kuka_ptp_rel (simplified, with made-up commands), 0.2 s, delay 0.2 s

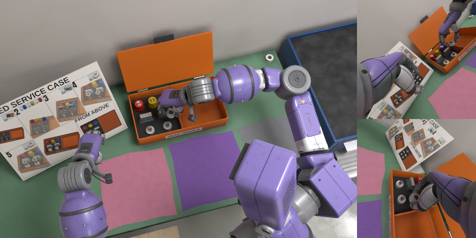R joints 141 32 -92 96 83 -66 39, 586 -20 111, -1 0 -100, 87 50 0, 25, tips 15 27 124, 24 66 125, 7 67 125, -10 43 56. L joints 143 61 -82 86 108 -69 -13, 590 258 203, 13 -11 -98, -75 64 -17, 37, tips 15 -20 124, 21 -73 126, 4 -73 125, -12 -73 121. Torso joints 307. Base. Camera 114 297 1300, 33 -25 -91, -64 -77 -3

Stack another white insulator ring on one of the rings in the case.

R: PTP_REL {A1 -1.10, A2 -5.26, A3 0.08, A4 -4.59, A5 -1.43, A6 0.35, A7 0.84}
R: GRIP(10.1)
L: GRIP(37.2)
